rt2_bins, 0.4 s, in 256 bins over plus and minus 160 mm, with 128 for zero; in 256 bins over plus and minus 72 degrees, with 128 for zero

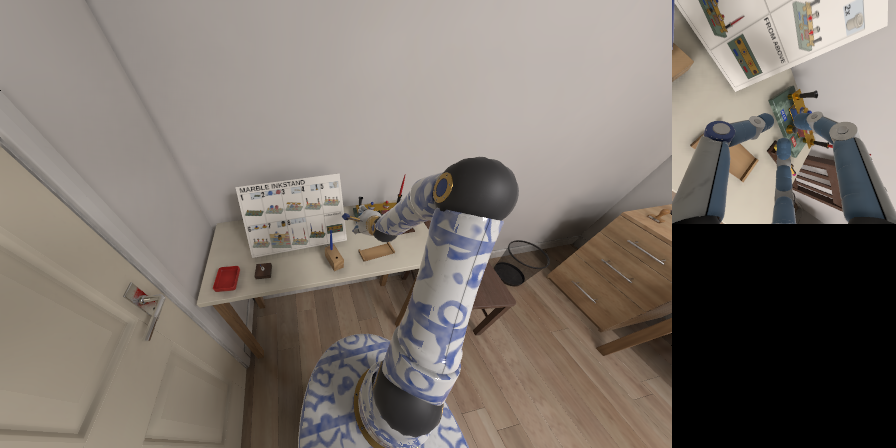R 606 -113 1000, 79 -5 -61, 33 -80 50, 28, tips 0 -22 146, 19 11 147, -19 11 147. Base. Camera 19 132 1599, 69 -16 -70, -23 -97 0

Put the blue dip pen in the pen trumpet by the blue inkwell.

0 95 183 116 189 153 104 204 128 128 128 128 128 128 128 128 128 128 128 128
